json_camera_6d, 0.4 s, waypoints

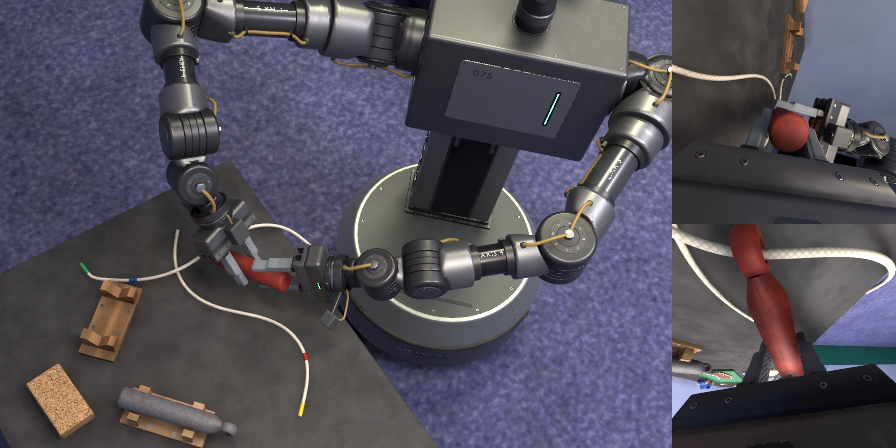R -156 81 1626, 39 75 53, 55 -66 52, 35. L -127 87 1602, -96 1 28, -22 -65 -73, 35. Camera 1524, 8 -50 -86
{"right": {"position": [-0.156, 0.081, 1.626], "rotation": [-0.740, -0.087, 0.667, 0.546, -0.657, 0.520], "gripper": 0.035}, "left": {"position": [-0.127, 0.087, 1.602], "rotation": [-0.176, 0.761, -0.625, -0.220, -0.649, -0.728], "gripper": 0.035}}

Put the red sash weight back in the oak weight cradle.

{"right": {"position": [-0.155, 0.080, 1.625], "rotation": [-0.741, -0.086, 0.666, 0.544, -0.657, 0.521], "gripper": 0.000}, "left": {"position": [-0.126, 0.086, 1.601], "rotation": [-0.176, 0.761, -0.625, -0.221, -0.649, -0.728], "gripper": 0.056}}
